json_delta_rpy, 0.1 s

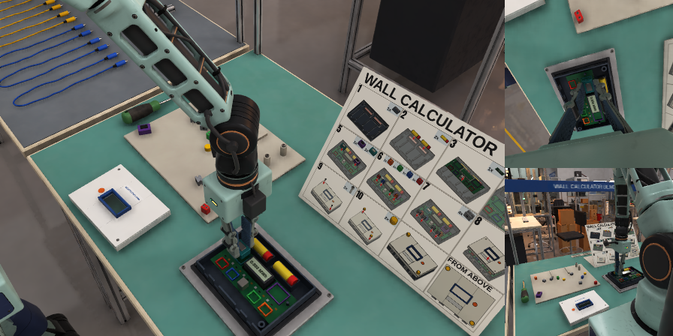R 444 -190 68, 1 0 -100, 100 -1 1, 21. Base. Camera 140 -582 790, 44 52 -73, 76 -65 0

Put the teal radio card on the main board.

{"arm": {"position": {"x": -0.7, "y": -0.7, "z": -3.2}, "rotation": {"roll": 0.3, "pitch": 0.4, "yaw": 0.5}, "grip": 0.08}}
